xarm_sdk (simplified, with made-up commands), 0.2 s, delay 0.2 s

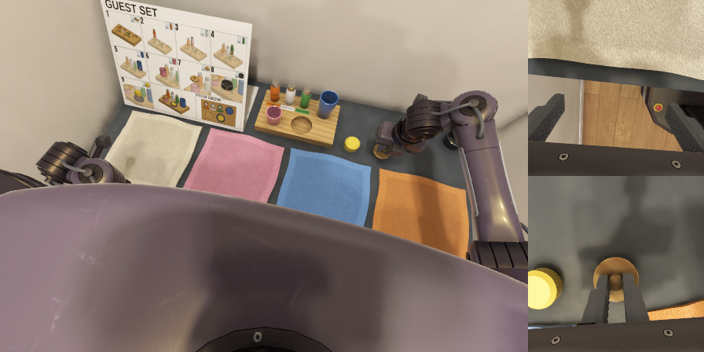R 532 -250 839, 21 -3 -98, -9 -100 1, 14. L 210 440 842, 0 0 -100, 0 -100 0, 110. Base. Head 14 68. Camera 109 15 1477, 36 9 -93, 24 -97 0
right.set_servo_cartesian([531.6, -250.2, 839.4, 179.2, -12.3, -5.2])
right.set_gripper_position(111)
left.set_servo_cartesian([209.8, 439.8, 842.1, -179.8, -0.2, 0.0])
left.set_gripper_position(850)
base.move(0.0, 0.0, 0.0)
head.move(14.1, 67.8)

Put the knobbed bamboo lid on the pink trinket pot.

right.set_servo_cartesian([529.4, -230.5, 886.8, 180.0, -11.4, -3.8])
right.set_gripper_position(78)
left.set_servo_cartesian([210.2, 438.7, 842.6, -179.9, -0.2, 0.0])
base.move(0.0, 0.2, 0.0)
